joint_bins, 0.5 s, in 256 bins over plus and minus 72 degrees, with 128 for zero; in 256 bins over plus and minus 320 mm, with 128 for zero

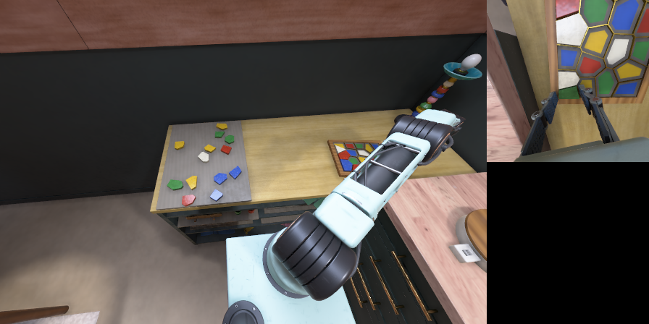R joints 55 76 -17 38 16 62 17, 378 -629 865, 1 -10 -99, 99 14 0, 52. Torso joints 414. Base. Head -6 54. Camera -8 128 1541, 58 -6 -81, -10 -100 0

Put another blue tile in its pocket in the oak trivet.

125 118 128 142 128 124 126 97 128 128 128 128 128 128
